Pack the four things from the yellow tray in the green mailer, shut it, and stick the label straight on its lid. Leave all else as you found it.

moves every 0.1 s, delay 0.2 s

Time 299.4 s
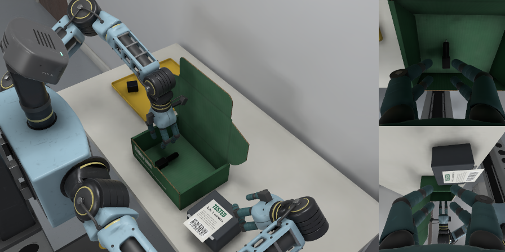C546 R538712387459572556420500440029t519477631i519523631m481523631r481477631e496686318 L481724460501600500560499420032t519524631i519476631m481475631r481525631e426649509

L456497555500499501500e443502534
L457498556e441506530
L460499558500499501500
L465500561501499501500
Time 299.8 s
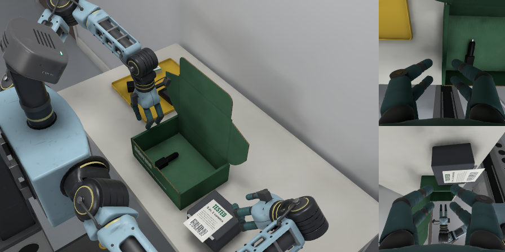C546 R538712387459572556420500440029t519477631i519523631m481523631r481477631e496686318 L467721478501600499561499421032t519524631i519476631m481475631r481525631e409648521

L473500564501498501500
L483501566
L497501567e476514508
L510501566501499501500e493509504
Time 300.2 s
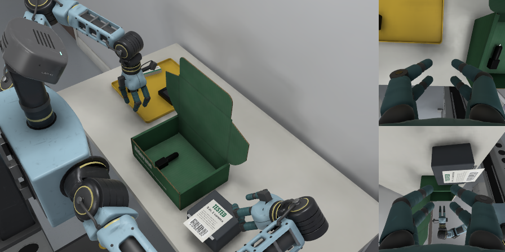C546 R538712387459572556420500440029t519477631i519523631m481523631r481477631e496686318 L457720498501600499563499422032t519524631i519476631m481475631r481525631e389653529

L523501563e511504501
L535502558501499500500e527502499
L544505551501499500500
L551508545501498499500
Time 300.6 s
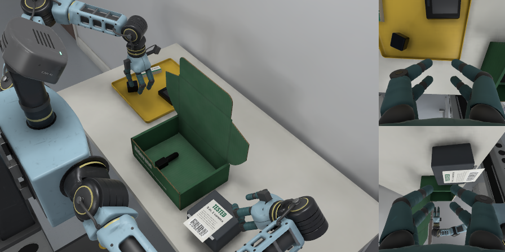C546 R538712387459572556420500441029t519477631i519523631m481523631r481477631e496686318 L461720519500600499564499423032t519524631i519476631m481475631r481525631e384657531

L554512540
L555514536
L549514530501499499500
L540512524
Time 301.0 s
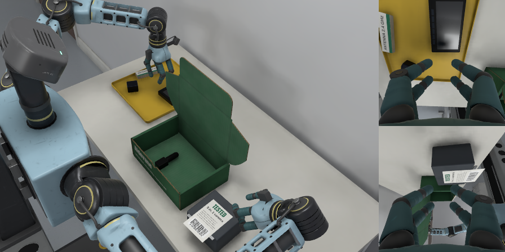C546 R538712387459572556420500441029t519477631i519523631m481523631r481477631e496686318 L477723535499600499565499424032t519524631i519476631m481475631r481525631e399659529

L527508517
L514505509
L505502504
hold
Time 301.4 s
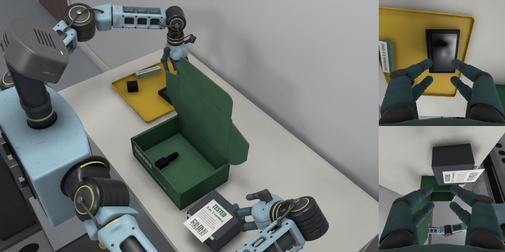C546 R538712387459572556420500441029t519477631i519523631m481523631r481477631e495686318 L490726543499600499565499424032t519524631i519476631m481475631r481525631e415664525

hold
hold
L499508500t500512500i500487500m500488500r500512500
L499515500t500524500i500475500m500476500r500524500
L499523500t500528500i500471500m500472500r500528500
